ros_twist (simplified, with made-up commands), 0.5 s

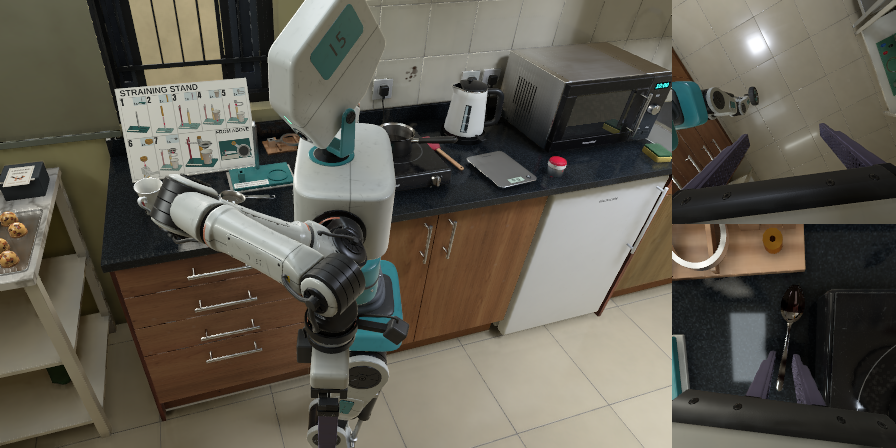R 54 -628 913, 3 -6 -100, -98 -18 -2, 30. L 55 521 1172, 0 0 -100, 0 100 0, 128. Base. Camera 55 937 1850, 0 -79 -62, -100 -2 3

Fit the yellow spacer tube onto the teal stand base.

right_twist: {linear: {x: 0.029, y: -0.046, z: 0.098}, angular: {x: 0.00, y: -0.10, z: -0.57}}
right_gripper: {position: 0.044}
left_twist: {linear: {x: 0.000, y: 0.000, z: 0.000}, angular: {x: 0.00, y: 0.00, z: 0.00}}
left_gripper: {position: 0.128}
cmd_vel: {linear: {x: 0.000, y: 0.000}, angular: {z: 0.000}}
